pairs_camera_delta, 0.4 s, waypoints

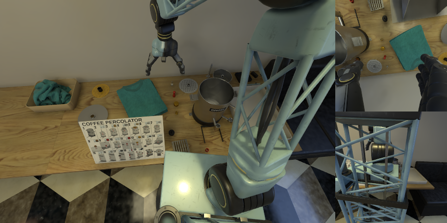R -12 -220 764, 0 51 86, -100 -8 5, 152, tips 0 -89 176, 30 87 179, 0 87 179, -30 87 179. Base. Camera 925, 0 -51 -86

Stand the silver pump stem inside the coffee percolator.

position x=+39 y=-18 z=+27 rotation rx=-0.1 ry=+3.3 rz=+6.6 grip=-29 thumb thumb_x=+0 thumb_y=+15 thumb_z=+0 index index_x=+0 index_y=-17 index_z=+0 middle middle_x=+0 middle_y=-17 middle_z=+0 ring ring_x=+0 ring_y=-17 ring_z=+0
